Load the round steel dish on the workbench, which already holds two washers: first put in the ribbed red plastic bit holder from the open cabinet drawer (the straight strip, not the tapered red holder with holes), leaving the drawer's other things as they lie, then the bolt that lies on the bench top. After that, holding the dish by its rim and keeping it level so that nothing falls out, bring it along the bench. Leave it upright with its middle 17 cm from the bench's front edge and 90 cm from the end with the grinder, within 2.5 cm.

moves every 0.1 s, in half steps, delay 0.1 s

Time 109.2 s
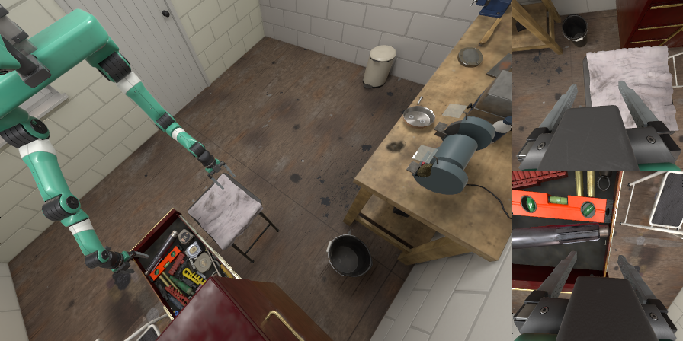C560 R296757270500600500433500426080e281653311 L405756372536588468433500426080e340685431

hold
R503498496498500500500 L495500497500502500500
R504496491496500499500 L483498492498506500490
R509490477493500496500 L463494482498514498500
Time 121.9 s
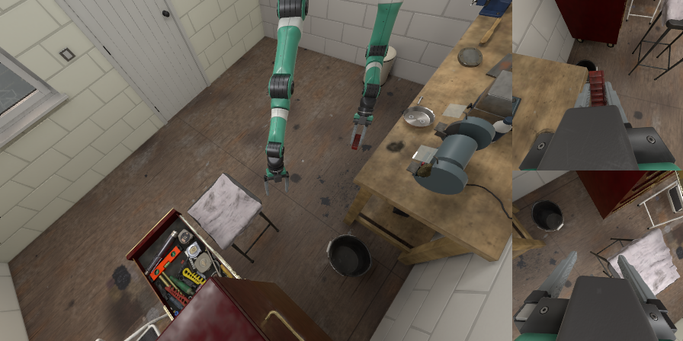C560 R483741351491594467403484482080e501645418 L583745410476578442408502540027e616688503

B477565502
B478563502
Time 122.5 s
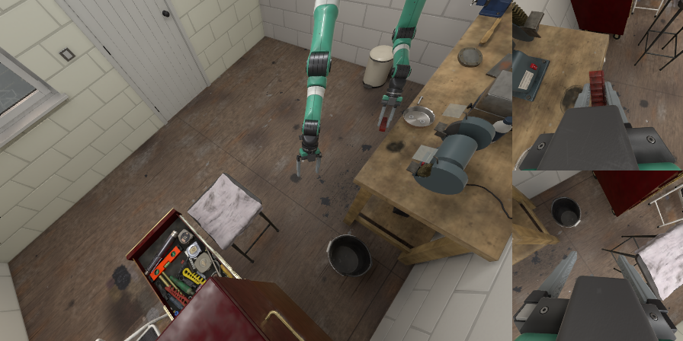C560 R517740370491594467403484481080e537645439 L616745430477578442408502539027e650688525

B482552502
B483550502
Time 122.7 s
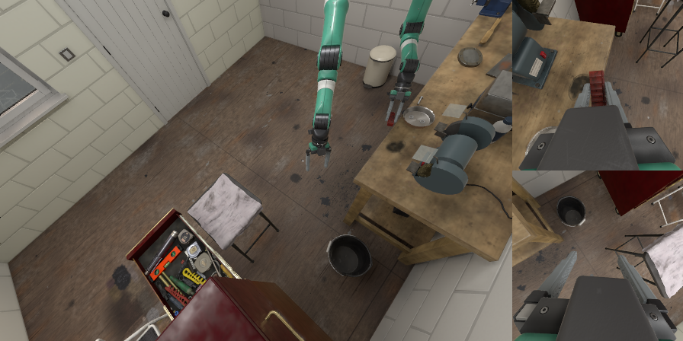C560 R530741377491594466403484480080e547645444 L629745437477578441408502539027e660688531

B484547502
B485544501
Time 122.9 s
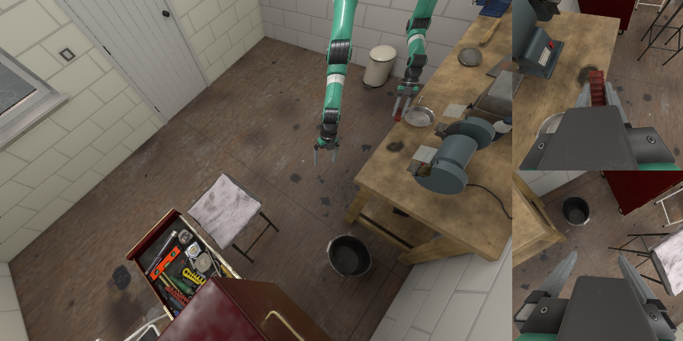C560 R537741381491594466403484480080e556645450 L636745442477578441408502539027e669688537

B486541501
B486538501
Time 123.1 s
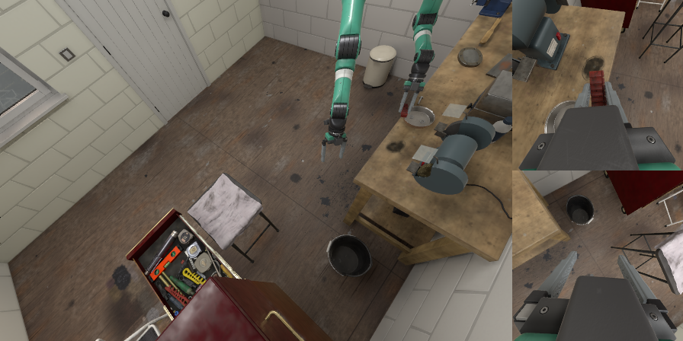C560 R545741386491594466403484480080e564645455 L644745447477578441408502539027e677688542

B487535502
B489532502
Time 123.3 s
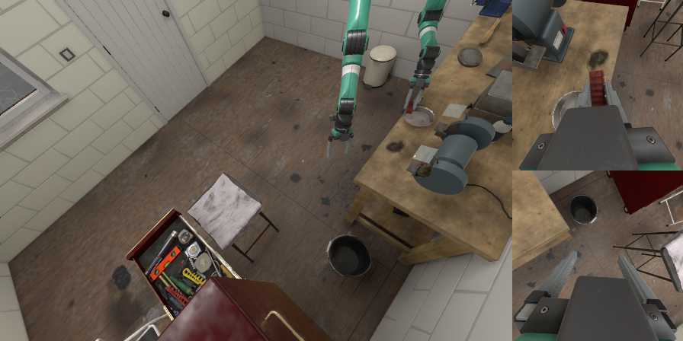C560 R552741390492594466403484480080e571645459 L651745451477578441408502539027e683688546

B490529501
B491526501
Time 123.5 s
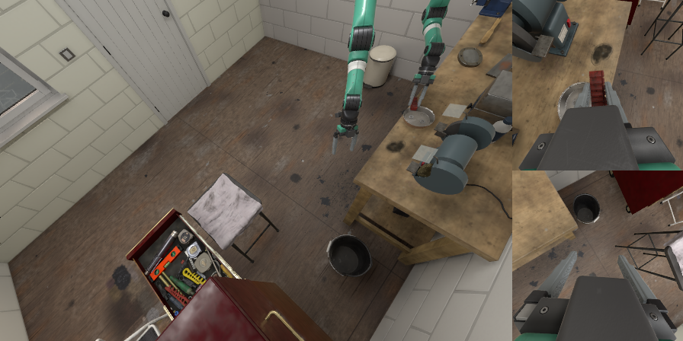C560 R560741394492594466403484480080e576645462 L659745456477578441408502538027e689688550

B492523501
B494519501
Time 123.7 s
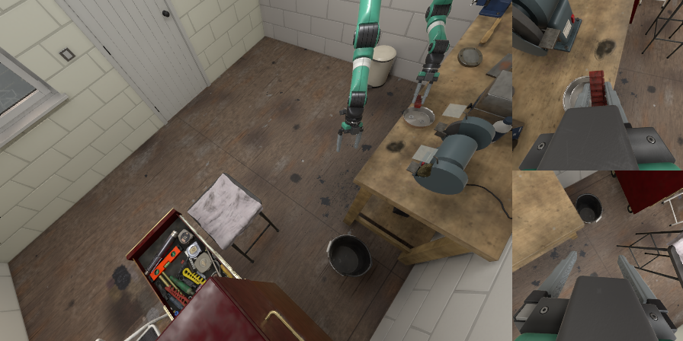C560 R564741397492594466403484479080e581645465 L663745459477578441408502538027e693688553

B495516500
B496512500
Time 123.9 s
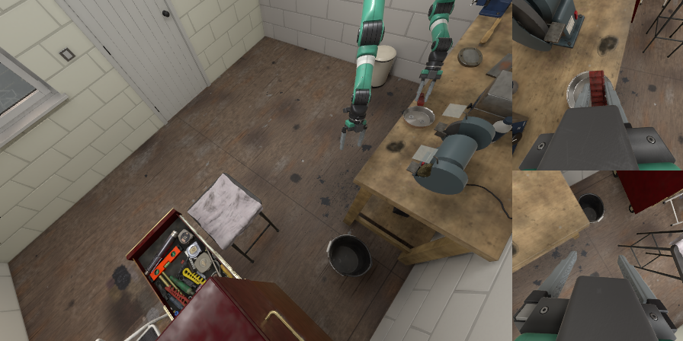C560 R567741399492594466403484479080e584645467 L666745460477578441408502538027e696688555

B497509500
B498505501
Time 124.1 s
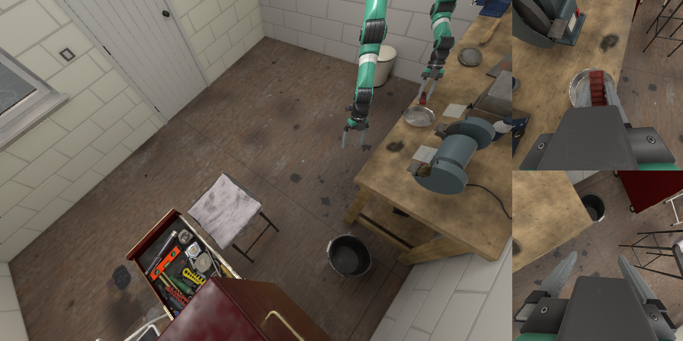C560 R569741400492594466403484479080e586645468 L668745461477578441408502538027e698688556

hold
hold
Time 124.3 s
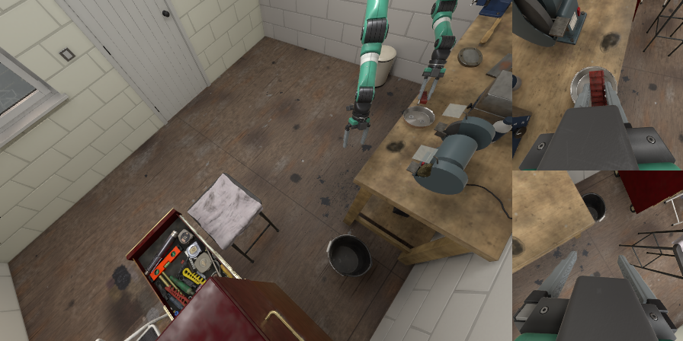C560 R570741400492594466403484479080e586645468 L669745462477578441407502538027e699688556

hold
hold
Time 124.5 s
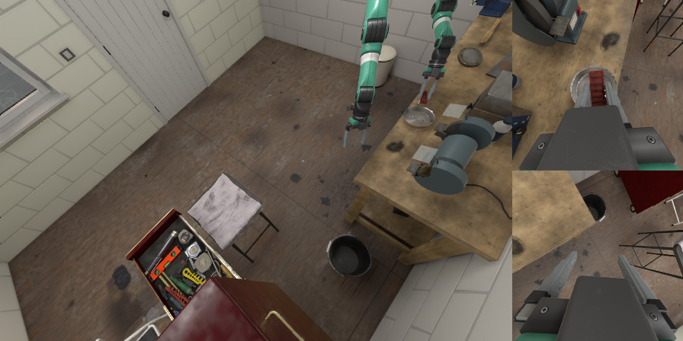C560 R570741400492594466403484479080e586645468 L669745462477578441407502538027e699688556

L500502500
L499508494501502496500
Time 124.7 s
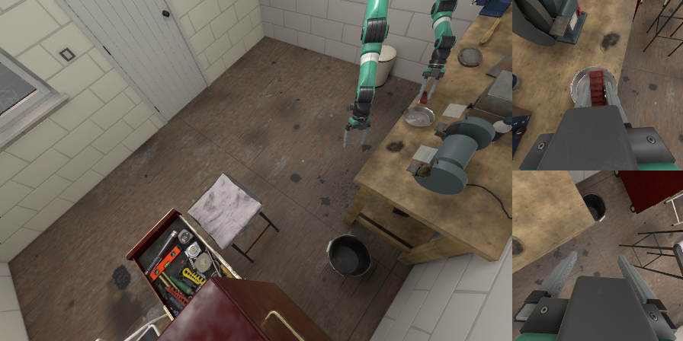C560 R570741400492594466403484479080e586645468 L669745462477578441407502538027e699688556

L498518487504504491500
L498536477508508483500
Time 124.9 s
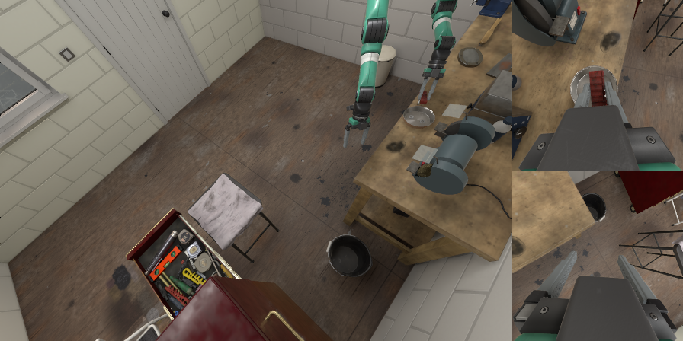C560 R570741400492594466403484479080e586645468 L669746461479579442408504539027e698688554

L499554467511512478500
L498568459514514472500
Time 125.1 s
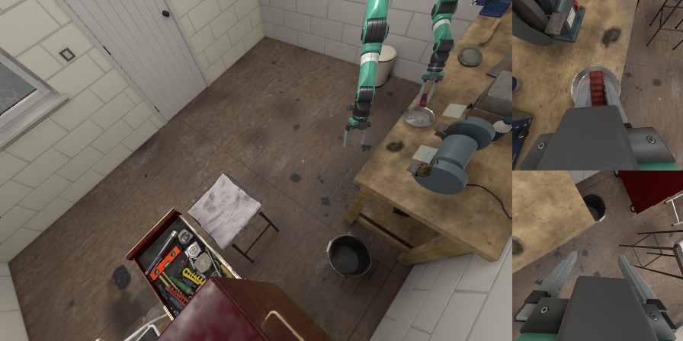C560 R570741400492594466403484479080e586645468 L668751458482581445410508542027e697687549

L497572456515516468500
L497572463514514472500
